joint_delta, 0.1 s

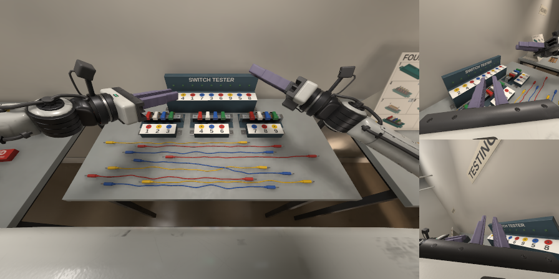R joints 34 62 -44 113 -6 8 -68, 561 -139 268, 66 74 10, 62 -47 -63, 19. L joints 116 68 -133 130 -9 -15 -72, 511 121 219, 69 -66 -31, -65 -75 13, 20. Torso joints 333. Base. Head 0 54. Camera 143 0 492, 58 0 -81, 0 -100 0

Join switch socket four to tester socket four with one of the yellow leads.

R708517277503574414649500 L447509564543642331478500 T499 B500500500 E499500
